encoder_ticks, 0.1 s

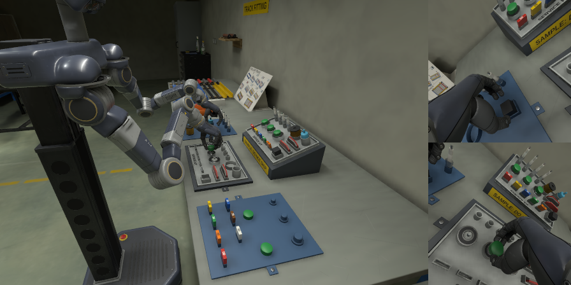R joints 4 38 -61 99 2 -97 58, 460 27 51, -1 0 -100, 100 0 -1, 24, tips 15 26 124, 24 65 125, 6 64 125, -10 42 56, -22 41 51. L joints 62 43 -70 101 31 -77 19, 523 273 59, 0 0 -100, -100 0 0, 42, tips 15 -19 125, 24 -75 125, 6 -75 125, -10 -40 66, -21 -39 59. Torso joints 601. Base. Camera 286 -843 544, 19 86 -47, 98 -22 -1
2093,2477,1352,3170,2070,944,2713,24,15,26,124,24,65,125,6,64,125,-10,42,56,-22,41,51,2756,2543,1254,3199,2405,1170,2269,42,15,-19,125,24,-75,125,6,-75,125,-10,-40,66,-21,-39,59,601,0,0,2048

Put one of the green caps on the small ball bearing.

2095,2473,1350,3168,2067,948,2712,9,17,42,119,23,56,123,5,57,122,-10,42,56,-21,41,52,2760,2532,1249,3200,2392,1179,2272,42,15,-19,125,24,-76,125,6,-76,125,-10,-40,65,-21,-39,59,601,0,0,2048
